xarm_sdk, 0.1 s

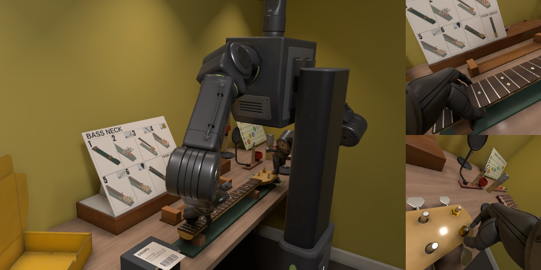R 192 -466 9, 0 0 -100, 57 -82 0, 12, tips 12 21 104, 13 56 105, 5 37 62, -8 34 55, -18 33 50. L 196 127 5, 2 -44 -90, -100 -5 0, 34, tips 13 -8 104, 13 -71 106, 5 -38 53, -8 -36 47, -18 -35 43. Base. Camera -350 892 525, 56 -79 -24, -81 -59 3
right.set_servo_cartesian([191.7, -465.7, 9.1, -179.7, -0.1, 34.5])
right.set_gripper_position(131)
right.move_thumb(12.1, 21.3, 104.3)
right.move_index(12.6, 56.0, 104.8)
right.move_middle(4.8, 36.7, 62.1)
right.move_ring(-8.2, 33.6, 55.3)
right.move_little(-17.9, 32.7, 50.1)
left.set_servo_cartesian([196.5, 126.7, 4.8, 179.9, -26.1, -87.3])
left.set_gripper_position(358)
left.move_thumb(12.8, -7.8, 104.4)
left.move_index(12.7, -70.8, 105.6)
left.move_middle(5.5, -37.9, 52.6)
left.move_ring(-8.2, -35.6, 47.3)
left.move_little(-18.4, -34.8, 42.8)
base.move(0.0, 0.0, 0.0)

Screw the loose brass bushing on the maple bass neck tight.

right.set_servo_cartesian([200.7, -464.7, 8.8, -179.7, 0.0, 34.5])
right.set_gripper_position(136)
right.move_thumb(12.2, 21.2, 104.3)
right.move_index(12.5, 56.1, 105.0)
right.move_middle(4.7, 36.8, 62.3)
right.move_little(-17.8, 32.4, 49.8)
left.set_servo_cartesian([196.8, 126.3, 5.5, 179.7, -26.1, -87.2])
left.set_gripper_position(205)
left.move_thumb(14.2, -22.6, 103.6)
left.move_index(13.2, -56.4, 104.2)
left.move_middle(5.5, -38.0, 52.5)
left.move_ring(-8.2, -35.8, 47.3)
left.move_little(-18.2, -34.9, 42.7)
base.move(0.1, 0.0, 0.0)
